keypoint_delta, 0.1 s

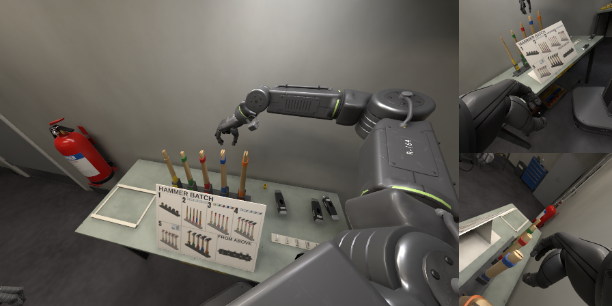R -7 375 446, 1 100 2, -98 0 20, 32, tips 12 17 105, 20 61 106, 6 62 106, -8 34 52, -18 33 47. L -522 526 -10, 31 92 -23, -50 -4 -86, 23, tips 13 -21 105, 20 -58 105, 5 -57 105, -8 -34 55, -18 -33 49. Base. Head -25 44. Camera 762, 0 70 72, 100 0 0

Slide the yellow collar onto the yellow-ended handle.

R530543527506500518497499519t500499500i500500500m500500500r500500503l500500501 L501500501497499496501500503t500500500i500500500m500501500r500500500l500500500 B500500500
